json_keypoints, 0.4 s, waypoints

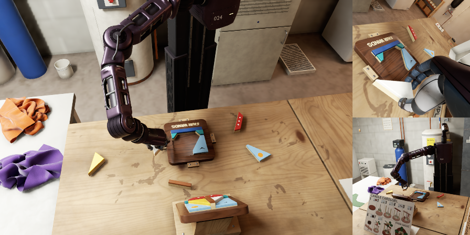R 404 -446 123, 1 0 -100, 15 99 0, 25, tips 13 20 104, 20 59 106, 5 56 105, -9 36 47, -18 35 42. Base. Camera 858 -613 874, -55 30 -78, 47 88 0
{"arm": {"points": [403.2, -445.7, 242.5, 400.9, -467.6, 122.5, 407.6, -423.4, 122.6], "thumb": [12.6, 19.9, 104.4], "index": [20.3, 58.8, 105.7], "middle": [5.2, 55.7, 105.0], "ring": [-8.9, 36.1, 46.8], "little": [-18.4, 35.2, 42.4]}, "base": [0.0, 0.0, 0.000]}

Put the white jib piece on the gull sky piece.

{"arm": {"points": [387.2, -391.5, 227.3, 394.6, -404.9, 107.3, 380.6, -377.3, 107.4], "thumb": [14.3, 35.9, 100.4], "index": [18.4, 47.4, 102.8], "middle": [5.3, 51.1, 103.5], "ring": [-9.1, 36.3, 46.6], "little": [-18.1, 35.2, 42.3]}, "base": [-0.3, -0.6, 0.000]}
